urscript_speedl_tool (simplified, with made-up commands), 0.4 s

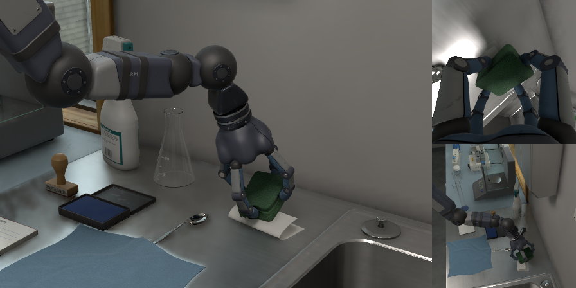R 86 537 1142, 34 93 13, 82 -23 -52, 63, tips 0 -40 147, 46 0 147, 0 39 146, -47 1 147. Base. Camera 1498, 0 36 93, 100 0 0

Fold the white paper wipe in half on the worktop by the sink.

speedl(in_tool([0.007, -0.017, 0.004, 0.19, -0.01, -0.55]), a=5)
rq_move(150)
set_thumb([0.000, 0.000, 0.000])
set_index([0.000, 0.000, 0.000])
set_middle([0.000, 0.000, 0.000])
set_ring([0.000, 0.000, 0.000])
set_base([0.000, 0.000, 0.000])
